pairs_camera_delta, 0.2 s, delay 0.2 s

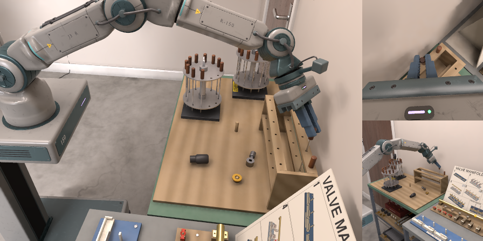R 318 23 737, 43 90 10, -74 41 -54, 11. Camera 691, 0 -79 -61

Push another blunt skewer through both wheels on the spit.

position x=+0 y=-78 z=-61 rotation rx=+0.1 ry=+0.0 rz=+0.0 grip=-11
